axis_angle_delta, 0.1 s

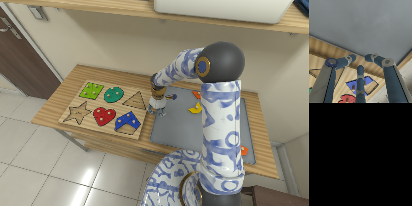R 429 230 830, -1 0 -100, -99 12 1, 26, tips 0 -21 147, 18 10 146, -18 11 147. Base. Camera 11 165 1525, 56 11 -82, 20 -98 0

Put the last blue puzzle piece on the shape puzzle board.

position: 1.4 -6.3 0.0; rotation: -0.09 0.02 -1.00 6.5; gripper: 2.7; index: 0.0 0.0 0.0; middle: 0.0 0.0 0.0
